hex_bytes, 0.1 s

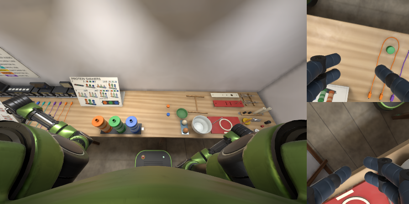R 519 758 95, 0 100 0, -88 0 48, 16, tips 0 -17 145, 12 16 147, -12 16 147. L -733 665 242, 0 100 0, -100 0 -8, 46, tips 0 32 145, 12 -31 147, -12 -31 147. Base. Camera 924, 0 86 50, 100 0 0

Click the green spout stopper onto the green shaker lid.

8068037FC800800800DF1800800800800800800800800800804806802800800800A2B800800800800800800800800800809958802
